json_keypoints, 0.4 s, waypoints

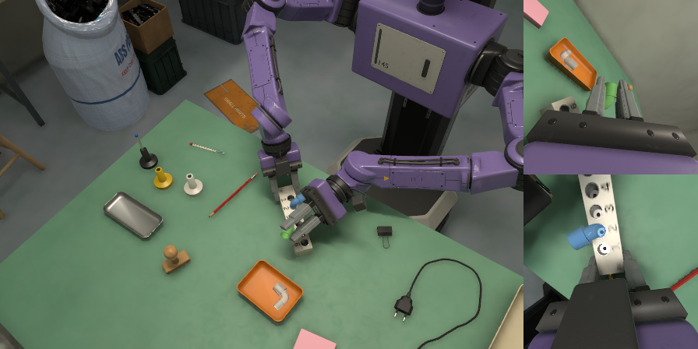R 603 -21 22, 19 33 -92, 81 -58 -3, 40. L 708 86 97, 98 -14 -11, -2 -70 72, 21. Camera 1043 396 933, -39 -44 -81, -67 74 -8
{"right": {"points": [579.9, -60.7, 133.2, 578.7, -3.9, 23.3, 627.6, -38.6, 21.2]}, "left": {"points": [589.8, 102.4, 111.0, 707.5, 71.4, 111.9, 708.2, 99.9, 82.5]}}

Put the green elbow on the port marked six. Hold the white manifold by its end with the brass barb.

{"right": {"points": [580.5, -61.2, 132.4, 583.1, -7.1, 22.4, 624.0, -36.2, 20.5]}, "left": {"points": [572.8, 110.1, 116.3, 693.0, 113.8, 110.9, 690.3, 123.1, 93.4]}}
